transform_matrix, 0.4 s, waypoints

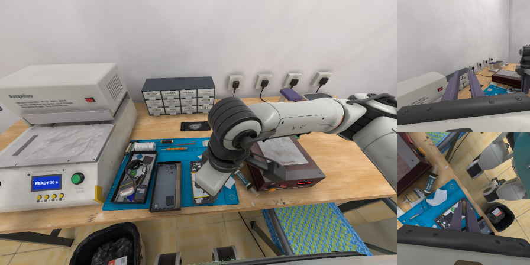R 291 -69 94, 0 0 -100, -71 70 0, 9. L 377 344 355, 73 -68 1, -68 -73 0, 24. Base. Head -5 46. Camera 150 -7 483, 70 -6 -72, -9 -100 0
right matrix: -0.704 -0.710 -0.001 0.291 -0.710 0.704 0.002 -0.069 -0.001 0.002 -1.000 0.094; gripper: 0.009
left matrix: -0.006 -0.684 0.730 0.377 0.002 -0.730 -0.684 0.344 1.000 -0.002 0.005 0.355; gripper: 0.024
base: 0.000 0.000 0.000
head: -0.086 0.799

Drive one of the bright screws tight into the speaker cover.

right matrix: -0.989 -0.149 0.002 0.291 -0.149 0.989 0.001 -0.070 -0.003 0.001 -1.000 0.091; gripper: 0.000
left matrix: -0.006 -0.684 0.730 0.377 0.002 -0.730 -0.684 0.345 1.000 -0.002 0.006 0.354
